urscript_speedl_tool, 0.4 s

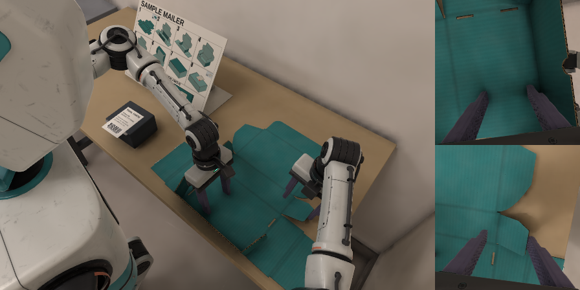R 222 735 379, -9 99 9, 72 13 -69, 74. L -4 774 413, 12 99 -11, -68 0 -73, 72. Base. Camera 790, 0 78 62, 100 0 0

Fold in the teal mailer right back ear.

speedl(in_tool([0.004, 0.021, -0.014, -0.07, 0.01, 0.02]), a=5) # right
rq_move(112) # right
speedl(in_tool([0.005, -0.003, -0.032, 0.00, -0.02, -0.01]), a=5) # left
rq_move(111) # left
set_base([0.000, 0.000, 0.000])
